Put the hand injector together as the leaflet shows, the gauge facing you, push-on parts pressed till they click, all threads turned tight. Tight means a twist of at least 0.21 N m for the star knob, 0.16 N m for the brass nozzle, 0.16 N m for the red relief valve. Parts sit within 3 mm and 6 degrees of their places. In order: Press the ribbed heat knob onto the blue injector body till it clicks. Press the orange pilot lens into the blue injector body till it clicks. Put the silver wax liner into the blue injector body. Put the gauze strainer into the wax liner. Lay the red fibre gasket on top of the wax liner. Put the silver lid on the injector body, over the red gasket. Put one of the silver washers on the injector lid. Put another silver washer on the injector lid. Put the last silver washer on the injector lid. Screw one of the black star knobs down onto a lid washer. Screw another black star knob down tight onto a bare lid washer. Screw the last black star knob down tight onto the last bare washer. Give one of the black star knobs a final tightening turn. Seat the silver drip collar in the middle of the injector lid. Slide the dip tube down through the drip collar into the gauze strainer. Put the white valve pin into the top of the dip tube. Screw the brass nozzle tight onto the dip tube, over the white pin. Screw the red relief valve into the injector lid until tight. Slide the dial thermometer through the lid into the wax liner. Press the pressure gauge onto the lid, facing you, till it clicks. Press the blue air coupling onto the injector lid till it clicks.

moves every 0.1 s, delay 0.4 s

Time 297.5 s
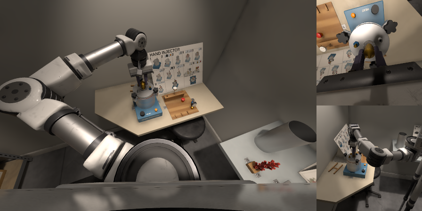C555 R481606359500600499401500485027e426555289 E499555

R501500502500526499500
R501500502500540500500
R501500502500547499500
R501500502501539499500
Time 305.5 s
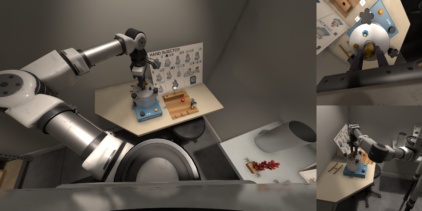C555 R481607360501600500487500401033e428546287 E499555

hold
hold
hold
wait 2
R501500501500508500500
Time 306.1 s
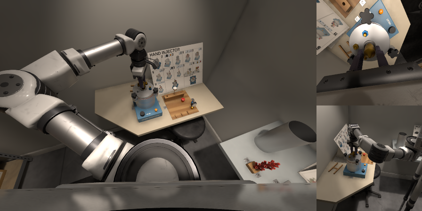C555 R481607360501600500487500401028e428546287 E499555

R500500501500530500500
R500500501500550500500
R500500501500559500500
R500500501500560500500
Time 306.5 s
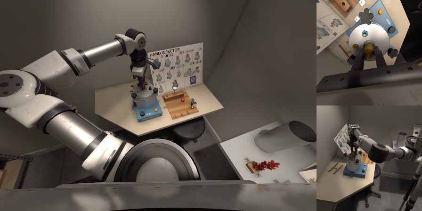C555 R481607360500600499484500401027e428546287 E499555

R500500501500560500500e497518504
R500500502500555500500
R500500502500541500500
R500500502500527500500
